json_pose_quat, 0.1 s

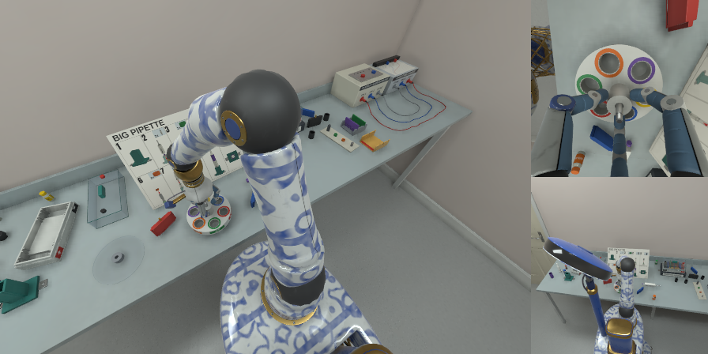R 417 102 884, 1 0 -100, 95 -31 1, 36, tips 0 -26 145, 22 12 145, -23 13 145. Base. Camera 5 112 1496, 53 -32 -78, -52 -86 0
{"arm": {"position": [0.417, 0.102, 0.884], "rotation": [0.005, 0.808, 0.589, 0.003], "gripper": 0.036, "thumb": [0.000, -0.026, 0.145], "index": [0.022, 0.012, 0.145], "middle": [-0.023, 0.013, 0.145]}, "base": [0.000, 0.000, 0.000]}

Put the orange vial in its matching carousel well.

{"arm": {"position": [0.417, 0.093, 0.904], "gripper": 0.041, "thumb": [0.000, -0.029, 0.146], "index": [0.025, 0.014, 0.146], "middle": [-0.025, 0.014, 0.146]}}
